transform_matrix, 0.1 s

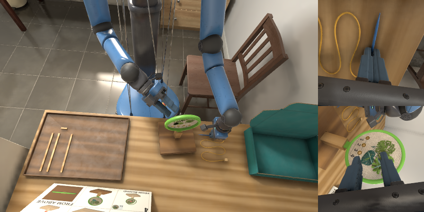R 496 15 213, 66 64 -39, 3 50 86, 36. L 572 241 12, 0 0 -100, -97 24 0, 3. Base. Camera 786 -133 857, -44 14 -89, 19 98 6
right matrix: -0.752 0.029 0.659 0.496 0.581 0.501 0.641 0.015 -0.311 0.865 -0.394 0.213; gripper: 0.036
left matrix: -0.242 -0.970 0.000 0.572 -0.970 0.242 0.000 0.241 0.000 0.000 -1.000 0.012; gripper: 0.003
base: 0.000 0.000 0.000

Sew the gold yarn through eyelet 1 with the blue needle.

right matrix: -0.779 0.032 0.626 0.496 0.550 0.514 0.658 0.023 -0.301 0.857 -0.418 0.207
left matrix: -0.242 -0.970 0.001 0.572 -0.970 0.242 0.001 0.241 -0.001 -0.001 -1.000 0.019; gripper: 0.000
